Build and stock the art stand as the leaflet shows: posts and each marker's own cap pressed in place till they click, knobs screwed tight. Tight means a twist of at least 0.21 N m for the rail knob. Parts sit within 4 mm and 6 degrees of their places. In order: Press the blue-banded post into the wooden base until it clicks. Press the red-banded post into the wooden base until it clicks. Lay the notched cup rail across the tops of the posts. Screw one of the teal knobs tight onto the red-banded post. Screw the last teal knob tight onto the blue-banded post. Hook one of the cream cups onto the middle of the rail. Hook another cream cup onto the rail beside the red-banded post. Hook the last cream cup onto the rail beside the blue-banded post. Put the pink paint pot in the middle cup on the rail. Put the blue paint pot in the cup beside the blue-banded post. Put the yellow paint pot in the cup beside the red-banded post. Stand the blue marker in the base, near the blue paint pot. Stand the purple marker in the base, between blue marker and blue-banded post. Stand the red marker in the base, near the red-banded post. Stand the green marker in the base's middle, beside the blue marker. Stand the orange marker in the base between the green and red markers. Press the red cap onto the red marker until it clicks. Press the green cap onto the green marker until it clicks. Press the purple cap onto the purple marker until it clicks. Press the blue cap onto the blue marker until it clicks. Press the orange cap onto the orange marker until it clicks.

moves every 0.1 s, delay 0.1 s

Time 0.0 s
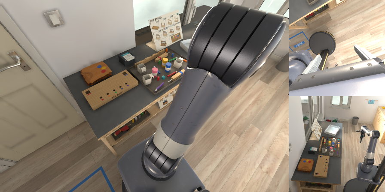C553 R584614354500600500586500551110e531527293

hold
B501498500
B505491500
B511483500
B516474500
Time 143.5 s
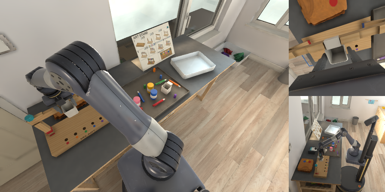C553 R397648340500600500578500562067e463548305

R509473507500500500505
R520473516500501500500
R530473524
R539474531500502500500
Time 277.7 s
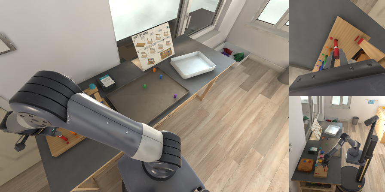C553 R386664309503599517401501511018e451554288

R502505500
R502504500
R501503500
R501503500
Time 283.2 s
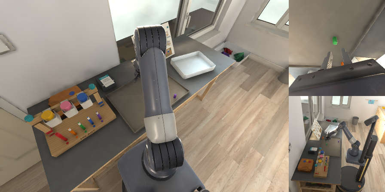C554 R501677417512594532407500536033e504555344

R500511500
hold
R500500500500500500500
hold
hold
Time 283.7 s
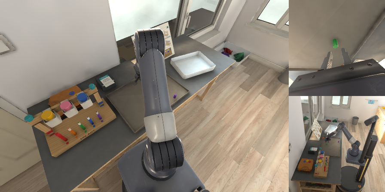C554 R501682417512594532407500536033e504559347

R500503498
R500508497
R500515497
R500519498
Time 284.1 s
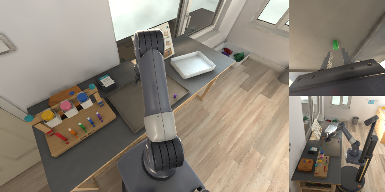C554 R501684417512594532407500536033e503560348

R500519499
R500517499
R500511499
hold
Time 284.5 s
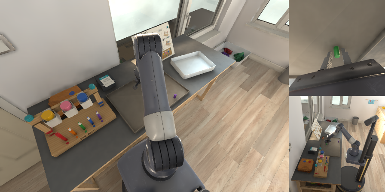C554 R501692416512594532407500536033e503565351

hold
R501499499500500500477
hold
hold
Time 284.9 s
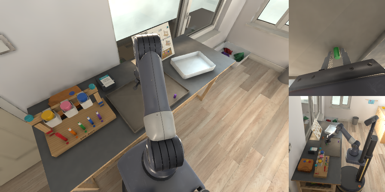C554 R501693416512594532407500536025e502566352

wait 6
R500499499
hold
hold
R500490499
R499481498
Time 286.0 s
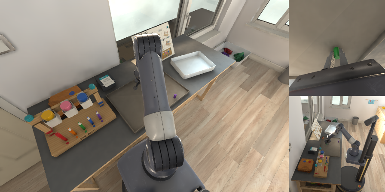C554 R501693416512594532407500536018e502566352

R493474492
R486472484
R477472472500499500500
R469473463499498501500
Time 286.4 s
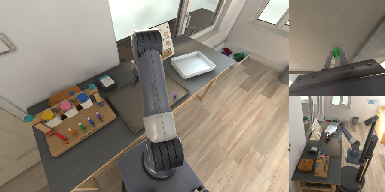C554 R498683413512594532407500536018e501558346

R464475458499497500500
R462478455498496500500
R461480454498496500500
R460481453498496500500
